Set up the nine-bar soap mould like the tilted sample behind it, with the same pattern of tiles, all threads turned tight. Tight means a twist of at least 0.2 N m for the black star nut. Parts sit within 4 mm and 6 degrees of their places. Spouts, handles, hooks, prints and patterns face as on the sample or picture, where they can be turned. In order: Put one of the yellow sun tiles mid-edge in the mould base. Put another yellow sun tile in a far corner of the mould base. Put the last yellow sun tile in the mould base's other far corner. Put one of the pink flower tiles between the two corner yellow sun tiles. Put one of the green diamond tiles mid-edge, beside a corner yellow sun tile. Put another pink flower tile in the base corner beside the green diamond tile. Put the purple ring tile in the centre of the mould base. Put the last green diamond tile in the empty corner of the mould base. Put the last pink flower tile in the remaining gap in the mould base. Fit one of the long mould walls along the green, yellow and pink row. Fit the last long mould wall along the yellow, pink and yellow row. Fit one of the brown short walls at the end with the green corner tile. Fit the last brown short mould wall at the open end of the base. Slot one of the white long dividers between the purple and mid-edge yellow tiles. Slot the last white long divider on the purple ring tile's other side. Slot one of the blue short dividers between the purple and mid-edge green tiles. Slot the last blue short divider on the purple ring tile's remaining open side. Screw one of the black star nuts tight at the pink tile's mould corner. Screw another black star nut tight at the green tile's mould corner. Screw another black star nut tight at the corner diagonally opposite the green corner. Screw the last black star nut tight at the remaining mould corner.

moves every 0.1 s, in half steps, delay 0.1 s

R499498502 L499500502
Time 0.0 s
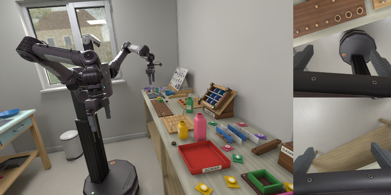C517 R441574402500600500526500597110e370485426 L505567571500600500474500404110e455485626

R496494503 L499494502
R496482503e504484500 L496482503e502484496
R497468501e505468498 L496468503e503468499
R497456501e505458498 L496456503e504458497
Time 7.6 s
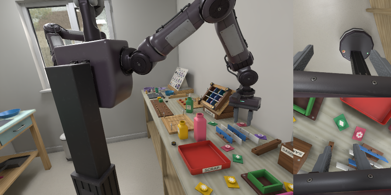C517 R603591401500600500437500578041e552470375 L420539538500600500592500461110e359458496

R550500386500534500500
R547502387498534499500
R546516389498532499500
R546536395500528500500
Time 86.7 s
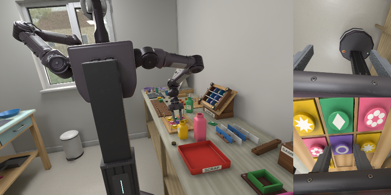C517 R546631505505593463599500514042e571525478 L369539534500600500599500513110e338458466

R528450494506500501500
R555454485513502502500
R584466479521504504500
R606482477530506504500e504378448
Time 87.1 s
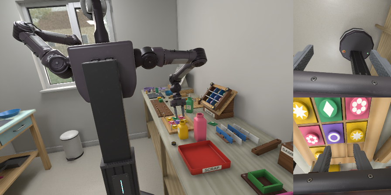C517 R552622504505594467599500514042e574512472 L369540534500600500599500513110e338458466

R614492477536508504500e493390447
R616496478540508504500
R616498478538506504500
R615498479538506501500
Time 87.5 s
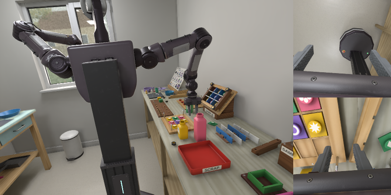C517 R577620499500600491600500508042e573488462 L369539534500600500599500513110e338458466

R608500480535506502500
R597502481529504501500
R570508486518502500500
R543510490511502501500
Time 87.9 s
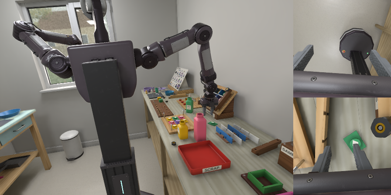C517 R601620495499599516600500504042e572485458 L369539534500600500599500513110e338458466

R521506495
hold
R496498498501500498500
hold
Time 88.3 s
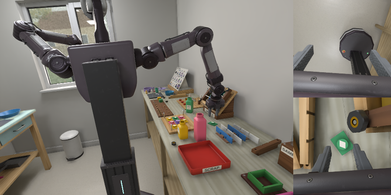C517 R607622493498598520600501504042e573487458 L369539534500600500599500513110e338458466

hold
R499516497
R499534497
R499546497
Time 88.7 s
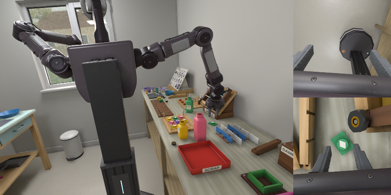C517 R607623493499598521600500504042e573488459 L369539534500600500599500513110e338458466

R499552497
R497544496
R497528496
R499512497
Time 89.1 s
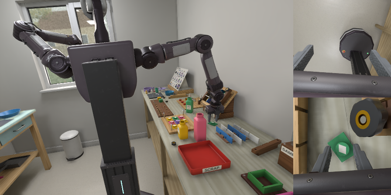C517 R607634493499598521600501504042e575497462 L369539534500600500599500513110e338458466

hold
hold
hold
R499498497501500498481
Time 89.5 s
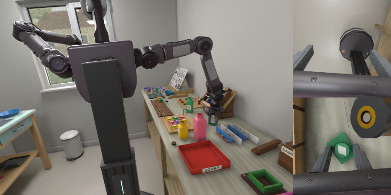C517 R607635493499598521600500504042e575499463 L369539534500600500599500513110e338458466

hold
R497498496500500500500
hold
hold
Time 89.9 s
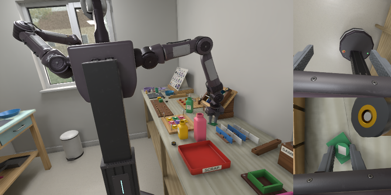C517 R607636493499598521600500504028e575499463 L369539534500600500599500513110e338458466

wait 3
R498478499
R498452499
R499422497e490440470
R497402496e483426462
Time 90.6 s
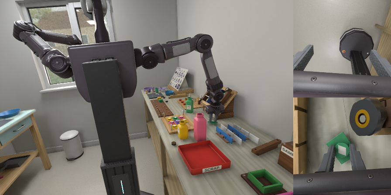C517 R607631493500598521600500504027e574495461 L369539534500600500599500513110e338458466

R498394499
R496402500
R489422508500502500500
R475442519500506500500
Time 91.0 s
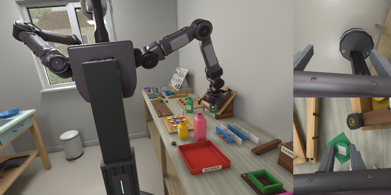C517 R607609493500598521600499503027e569478454 L369539534500600500599500513110e338458466

R446462536499512502500
R419474547499518502500
R398486539500526500500
R387494520501534498500e492490480
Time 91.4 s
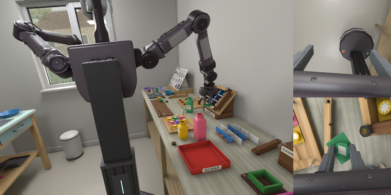C517 R596600501501598520600500495027e565470452 L369539534500600500599500513110e338458466

R386504490502534501500e494496477
R392516462502532501500
R409540446500526500500
R425562445500518500500
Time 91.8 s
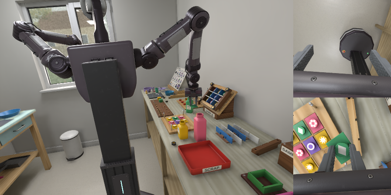C517 R572601500507598520595500470027e563468447 L369540534500600500599500513110e338458466

R455582460
R481588479499504502500
R496572491
R497546496
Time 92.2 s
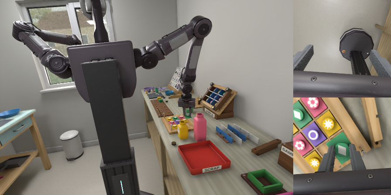C517 R561618491508598519592500462027e570479453 L369539534500600500599500513110e338458466

R497520496501500498500
hold
hold
hold
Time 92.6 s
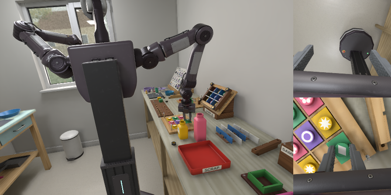C517 R561624491508598519592500461027e572485457 L369539534500600500599500513110e338458466

R501506498
R501516498
R501522498
R501522498500498500500
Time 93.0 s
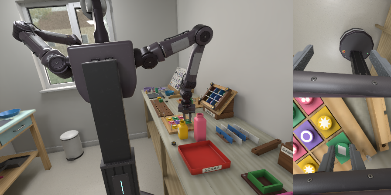C517 R561626491508598519592500461027e573486457 L369540534500600500599500513110e338458466

R497522496
R497520496
R497512496
hold
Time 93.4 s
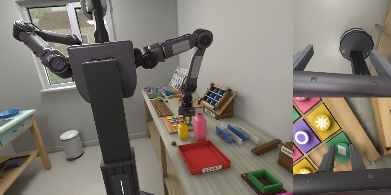C517 R561631491508598519593500462027e574491460 L369539534500600500599500513110e338458466

hold
hold
R500500500500500500514
hold
hold
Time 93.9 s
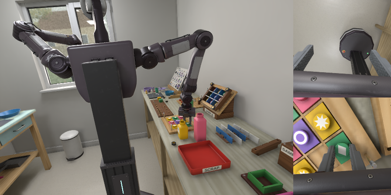C517 R561632491508598519593500462027e574492460 L369539534500600500599500513110e338458466

R498498499
hold
hold
hold
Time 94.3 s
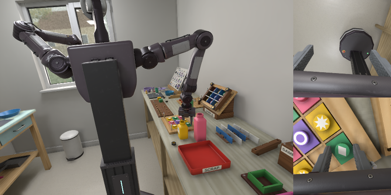C517 R561632491508598519593500462041e574492460 L369540534500600500599500513110e338458466

hold
R499476497
R499448497
R497416501e477430457
R496392504e463412444
